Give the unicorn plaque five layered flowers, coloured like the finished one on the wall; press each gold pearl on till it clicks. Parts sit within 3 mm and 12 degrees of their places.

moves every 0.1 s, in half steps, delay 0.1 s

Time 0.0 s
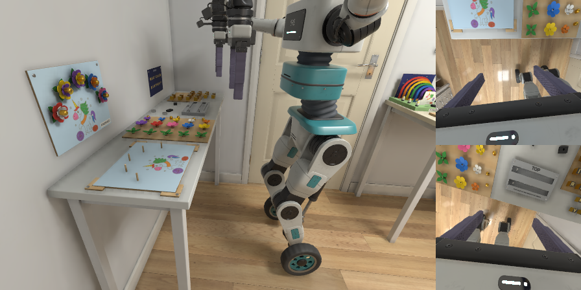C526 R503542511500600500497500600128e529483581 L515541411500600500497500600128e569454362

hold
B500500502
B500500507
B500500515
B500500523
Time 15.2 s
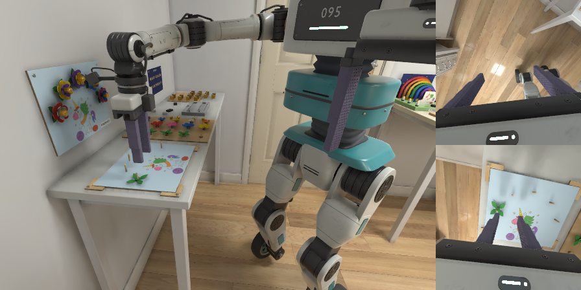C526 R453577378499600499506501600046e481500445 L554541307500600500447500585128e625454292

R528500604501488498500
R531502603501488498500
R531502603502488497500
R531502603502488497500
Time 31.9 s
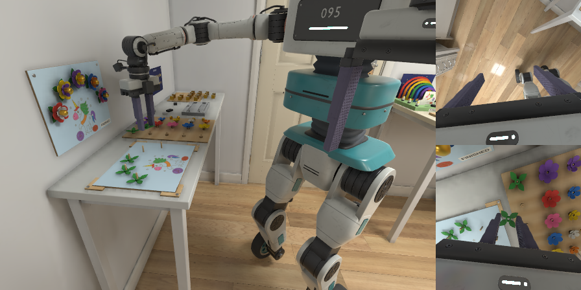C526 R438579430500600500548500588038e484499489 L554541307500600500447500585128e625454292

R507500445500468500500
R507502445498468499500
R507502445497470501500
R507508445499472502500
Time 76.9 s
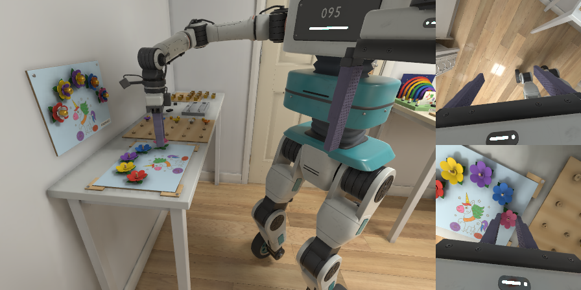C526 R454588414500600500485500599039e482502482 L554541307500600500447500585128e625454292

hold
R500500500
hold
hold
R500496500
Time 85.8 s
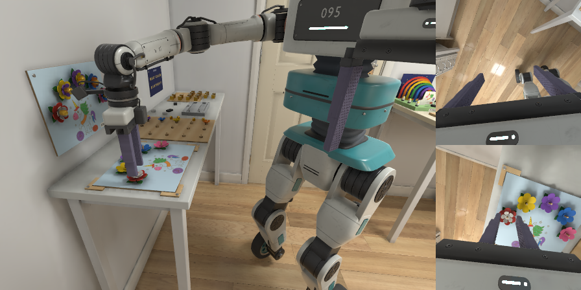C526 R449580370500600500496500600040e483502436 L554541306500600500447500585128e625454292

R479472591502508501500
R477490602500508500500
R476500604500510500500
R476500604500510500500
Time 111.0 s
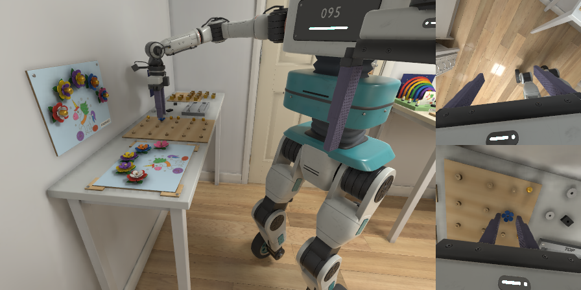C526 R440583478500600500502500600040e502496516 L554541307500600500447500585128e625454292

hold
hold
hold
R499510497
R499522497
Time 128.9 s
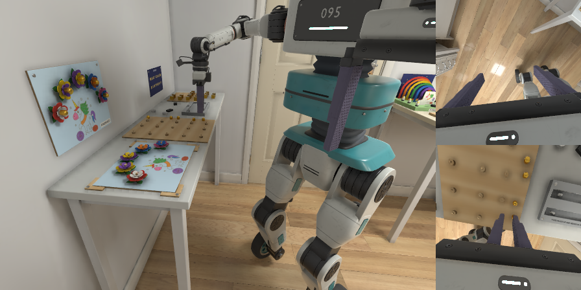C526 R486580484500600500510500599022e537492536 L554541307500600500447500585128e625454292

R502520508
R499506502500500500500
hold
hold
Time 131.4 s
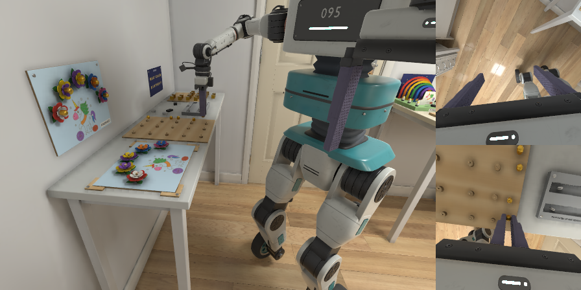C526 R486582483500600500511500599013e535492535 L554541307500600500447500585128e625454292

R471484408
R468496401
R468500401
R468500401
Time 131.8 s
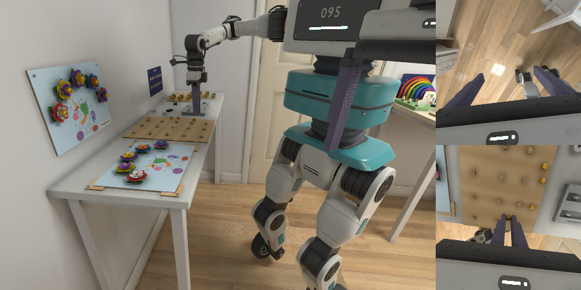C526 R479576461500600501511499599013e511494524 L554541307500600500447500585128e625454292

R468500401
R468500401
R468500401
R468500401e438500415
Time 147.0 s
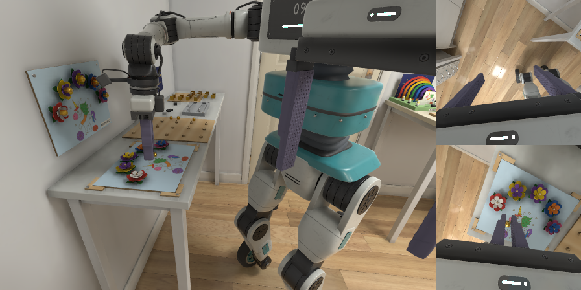C526 R456578378495600499486500599013e458498452 L533541293500600500447500585128e604454278

R522506517501532498500
R521508516501534498500
R520512513500534500500
R520518513500532500500
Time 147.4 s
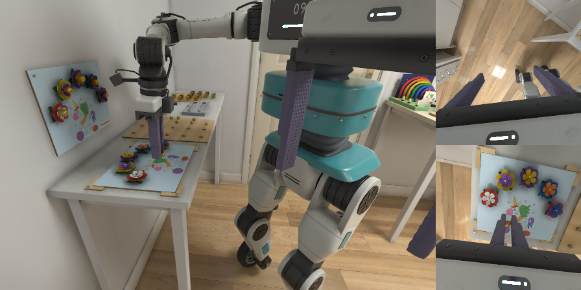C526 R461579381495600501511500599013e458499454 L533541293500600500447500585128e604454278

R519526512500530500500
R517536511500524500500
R510538506500512500500
R503534502
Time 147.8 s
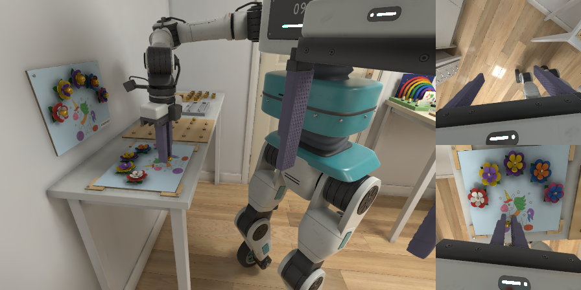C526 R465585384495600502533500594013e459503455 L533541293500600500447500585128e604454278

R500520500
R500506500
hold
hold
hold
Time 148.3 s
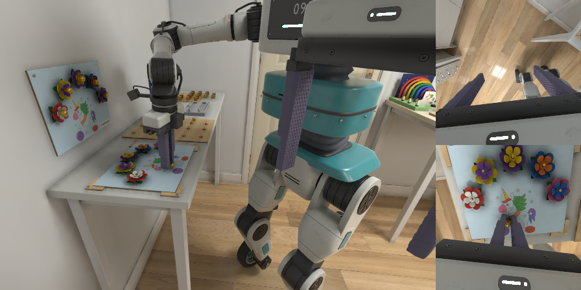C526 R466590384495600502534500594013e459505455 L533541293500600500447500585128e604454278

R500502500500500500510
R500502500500502500509
hold
hold
R500500500501498503500
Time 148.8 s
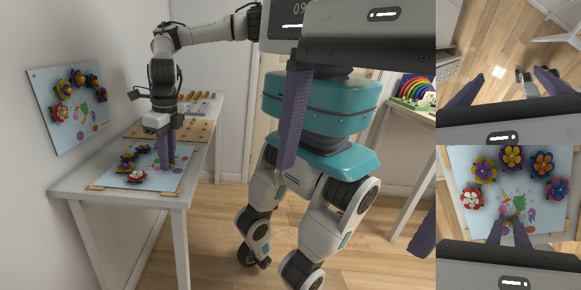C526 R466590384495600502535500594023e459505455 L533541293500600500447500585128e604454278

R500498500506498513500
R500496500510500525500
R500494500511502531500
R500494500511502531500
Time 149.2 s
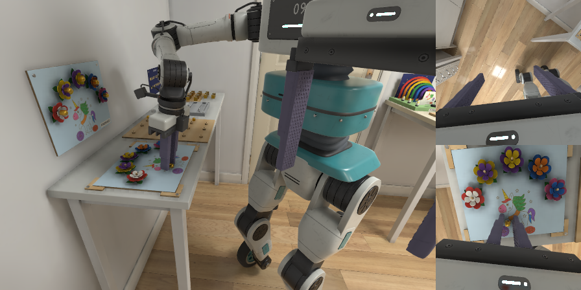C526 R466589384479598508535500594022e458505448 L533541293500600500447500585128e604453278

R500496500513500532500e501496439
R500496500513500532500
R500496500513500532500
R501496498511500531500
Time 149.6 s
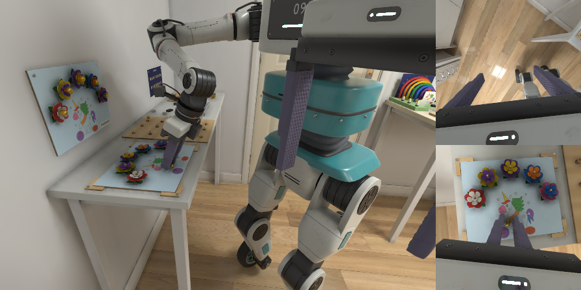C526 R466588384457589517535499594022e460505435 L533541293500600500447500585128e604453278

R501498498511500531500
R502498501513500532500e521508430
R502498501513500532500e526498422
R501498498511500531500e532496421
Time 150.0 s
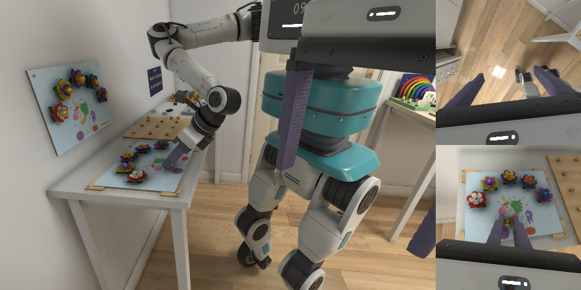C526 R466588384439576523535500594022e463507423 L533541293500600500447500585128e604453278

R501500498511500531500e539500421
R503500499512500529500e538500429
R501498498507500519500
R500498500
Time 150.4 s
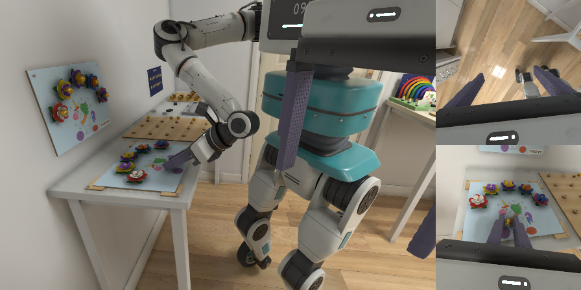C526 R467588384423557529535500594022e472507405 L533541293500600500447500585128e604454278

hold
hold
R500500500500500500486
R500500500
hold
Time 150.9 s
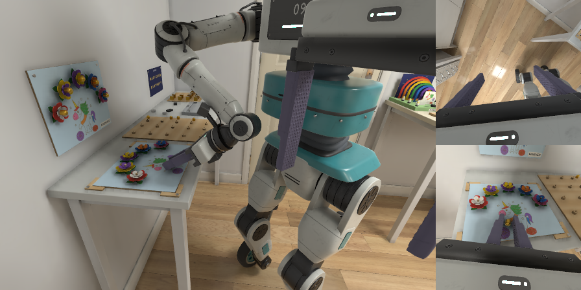C526 R466588384423557529535500593022e471507405 L533541293500600500447500585128e604454278

hold
hold
hold
R500500500499500497500
R500498500495500485494
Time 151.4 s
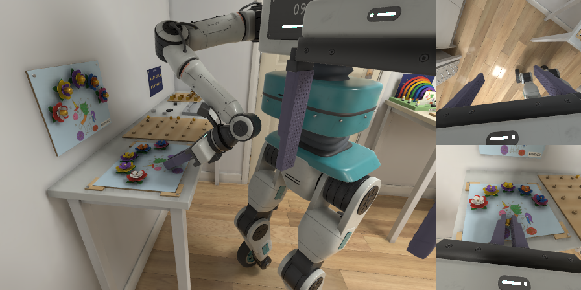C526 R467588384423557529535500594013e471507405 L533541293500600500447500585128e604454278

R499496502490500475500
R497496501487502468500
R497498501487500468500
R499500502489500469500
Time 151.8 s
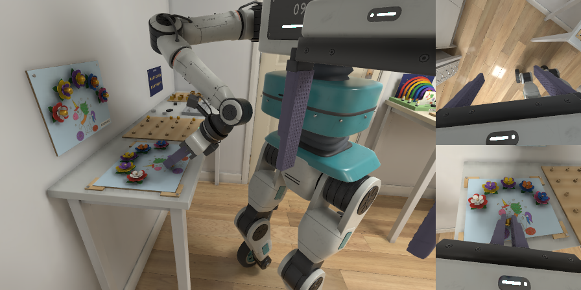C526 R466587384434571525536500593013e466502413 L533541293500600500447500585128e604454278

R500500500489500469500
R498500499487500468500
R497502501487500468500
R499502502487500468500
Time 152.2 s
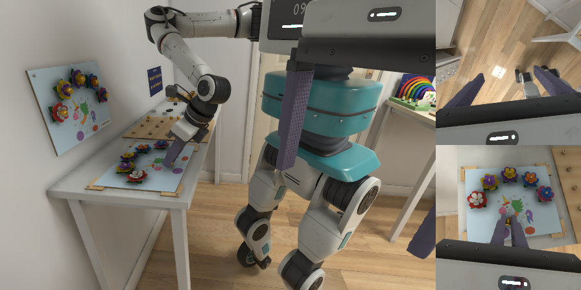C526 R466587384456588517536500593013e459496432 L533541293500600500447500585128e604454278

R500502500489500469500
R500504500489500469500
R499504502487500468500
R500504500487500468500
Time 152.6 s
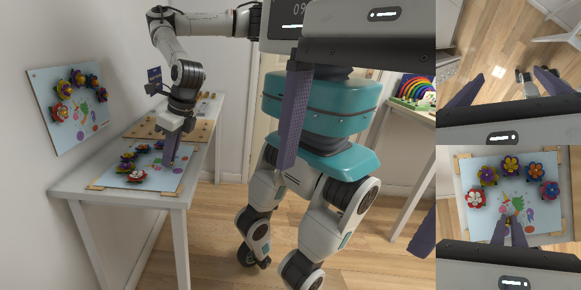C526 R466588384478597508535500594013e458495447 L533541293500600500447500585128e604454278

R500506500489500469500
R500506500489500469500
R500506500487500468500
R500508500487500468500
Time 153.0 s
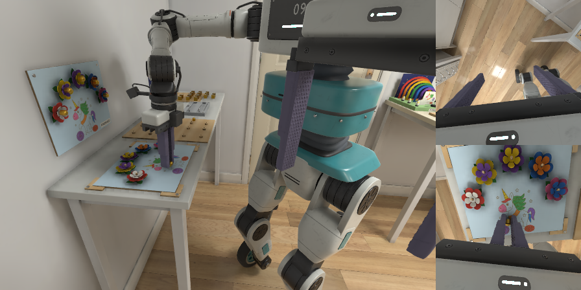C526 R466589384502600499535500594013e458498457 L533541293500600500447500585128e604454278

R500506500488500471510
R500504500495500482509
R500502500499500494500
hold
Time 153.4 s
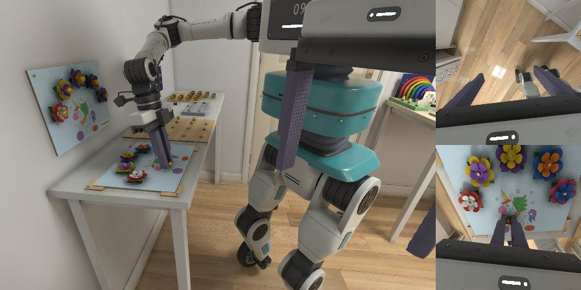C526 R466590384519598493536500593013e459500460 L533541293500600500447500585128e604454278

R500498500
R500490500501500503500
R500480500501498506500
R500476500505494515500
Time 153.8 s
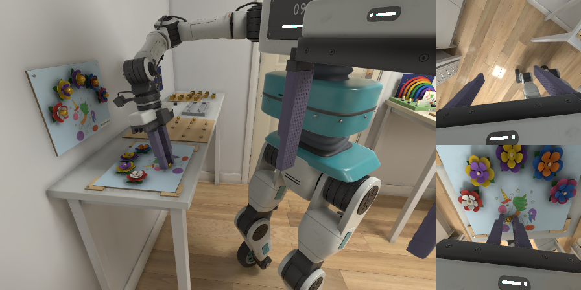C526 R466589384519598493535500594022e459500460 L533541293500600500447500585128e604454278

R503478499508492522500
R506480499508490524500
R506484499508490522500
R504490498e497482482
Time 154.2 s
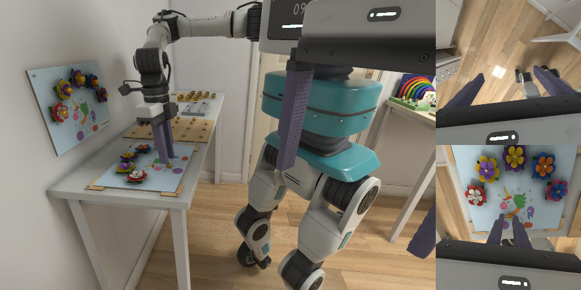C526 R467584384503600499529501596022e458495456 L533541293500600500447500585128e604454278

Re499488490
R500500500500500500500
hold
R502504501
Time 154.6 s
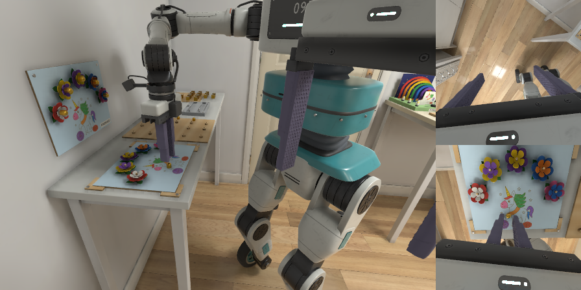C526 R467583384500600500528500596022e458493455 L533541293500600500447500585128e604453278

R502516501
R502526501
R501526498
R500520500
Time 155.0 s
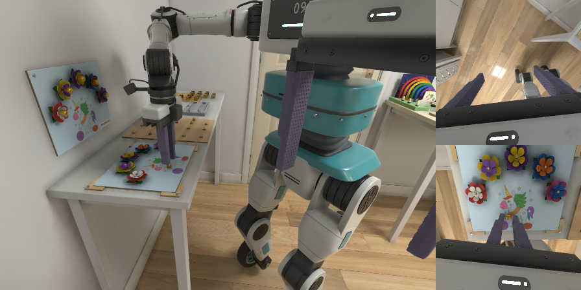C526 R467586384500600500528500596022e458495455 L533541293500600500447500585128e604453278

R500512500
hold
hold
R500498500500500500485
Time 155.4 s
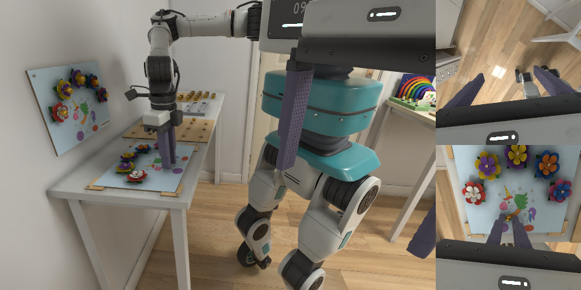C526 R467589384500600500528500596022e458496454 L533541293500600500447500585128e604453278

hold
hold
hold
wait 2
R500498500
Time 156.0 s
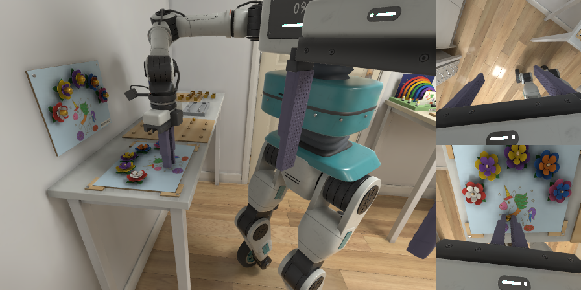C526 R467589384500600500528500596013e458496454 L533541293500600500447500585128e604453278

R500484500
R496466495
R473456475
R449458453
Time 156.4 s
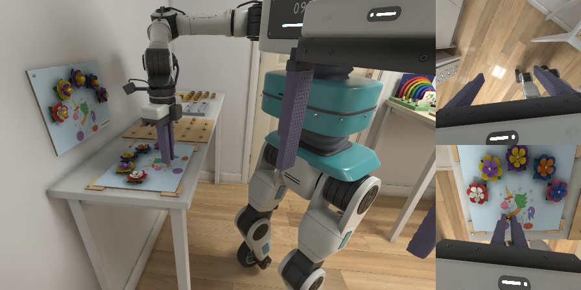C526 R465582382500600500528500596013e458494453 L533541293500600500447500585128e604453278

R433476438
R431496434
R446510451
R467514469
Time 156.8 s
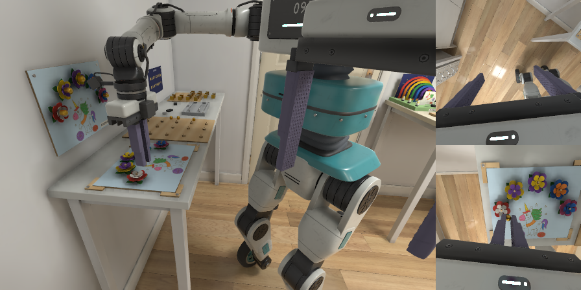C526 R451580369501600501528499596013e458494441 L533541293500600500447500585128e604453278

R485510486
hold
R500502500
hold
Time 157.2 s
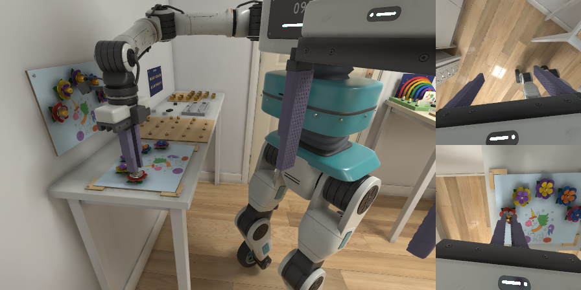C526 R449581367500600500528500596013e458495439 L533541293500600500447500585128e604453278

hold
R500504500
R500508500
R500508500
R500508500
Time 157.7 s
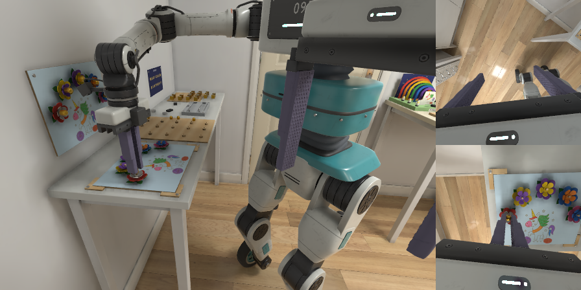C526 R449583367500600500528500596013e458496439 L533541293500600500447500585128e604453278

R500508500
R500510500500500500510
R500510500500500500508
hold
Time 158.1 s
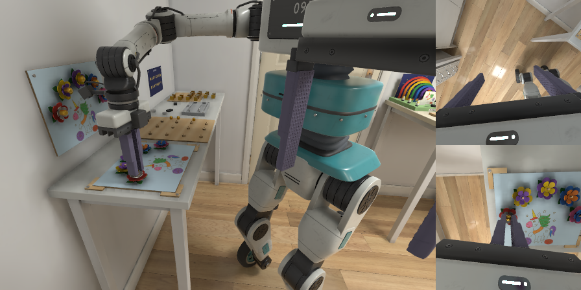C526 R449584367500600500528500596013e458496439 L533541293500600500447500585128e604453278

hold
hold
hold
R500496500
R497486501
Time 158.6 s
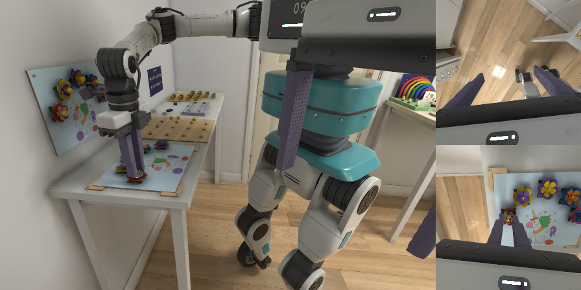C526 R450584367500600500528500596021e458497439 L533541293500600500447500585128e604453278

R497476501
R500482500
hold
hold
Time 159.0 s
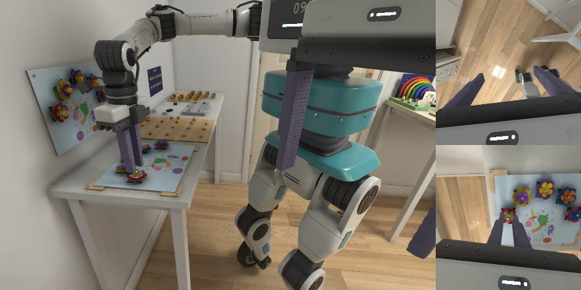C526 R449581367500600500528500596021e458495440 L533541293500600500447500585128e604453278

R500500500500500500479
hold
hold
hold
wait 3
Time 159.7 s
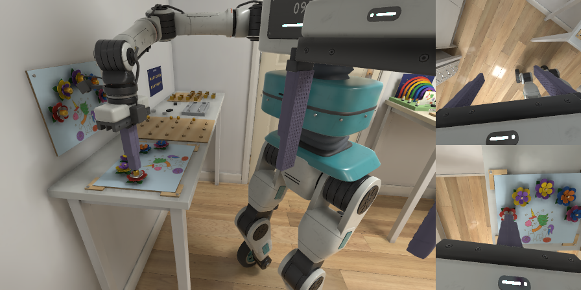C526 R449581367500600500528500596000e458495440 L533541293500600500447500585128e604453278

R500508500
R500516500
R500520500
R502524501
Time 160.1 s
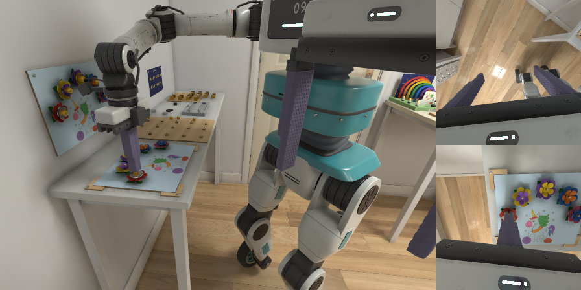C526 R449582367500600499528501596000e458496439 L533541293500600500447500585128e604453278

R501534503
R501540503
R501540503
hold
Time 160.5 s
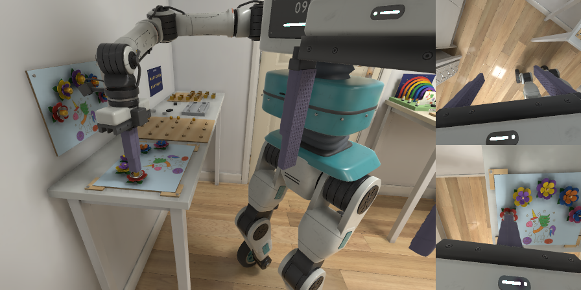C526 R449582367499600499528501596000e458496439 L534541294500600500447500585128e604453278

hold
R501524503
R500508507501500498522
R504482527
R511460553501498498500
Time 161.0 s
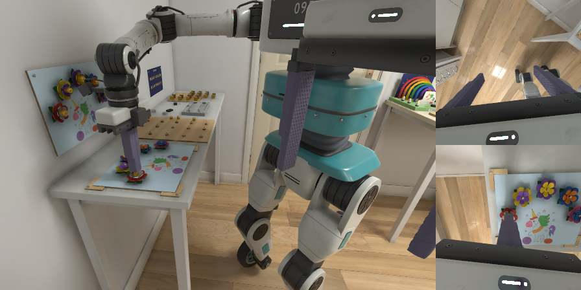C526 R449582367500600500528501596000e458496439 L533541293500600500447500585128e604453278

R517462573500496500500e499470575 Le502498501
R521484592500496500500e505476589
R522496600501496498500e511492597
R523498601501496498500e519500600
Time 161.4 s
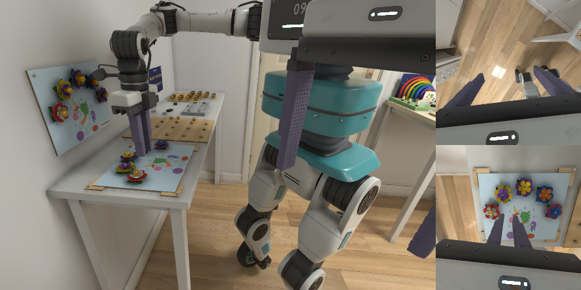C526 R453576385500600500525500597022e459491461 L533541293500600500447500585128e604453278

R523500601500496500500e527498596
R522502602500496500500
R522502602503496499500
R523500601503496499500
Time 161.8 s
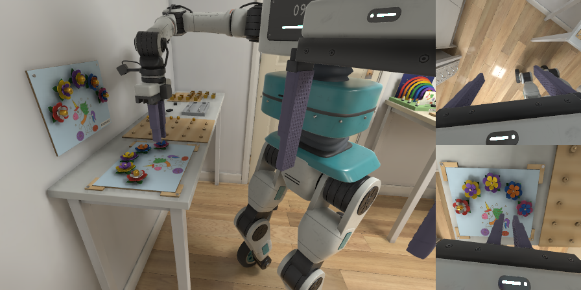C526 R458576405499600499522501597022e464491478 L533541293500600500447500585128e604454278

R522500600501494498500
R522500600
R523502601503496499500
R523502601503496499500
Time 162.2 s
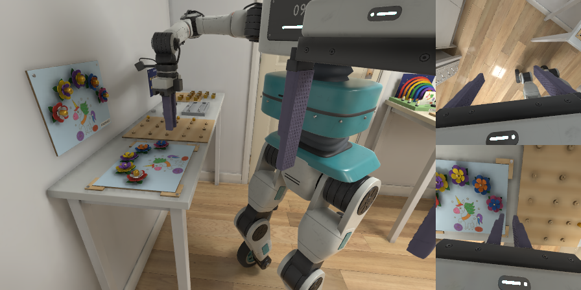C526 R463576430500600499519501598022e483494504 L533541293500600500447500585128e604454278

R522500602501496498500
R522500602501496498500
R523502601502496501500
R523502601502496501500
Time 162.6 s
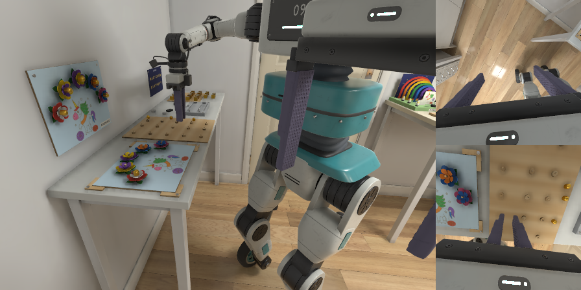C526 R468576449500600499516501599022e500496516 L533541293500600500447500585128e604454278

R522500600503496499500e612506534
R522502600501496498500e606506520
R522512595501496498500e595502511
R519524586503496499500e575498505
